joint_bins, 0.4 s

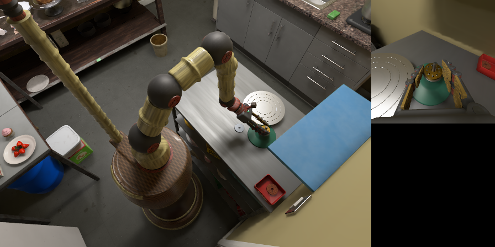R joints 11 35 33 103 68 -54 158, 557 -314 93, 25 -82 -52, -91 -38 17, 52. Torso joints 329. Base. Camera -89 -377 1146, 32 35 -88, 66 -75 -6

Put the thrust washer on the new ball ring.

128 128 128 128 128 128 128 142 128 128 128 128
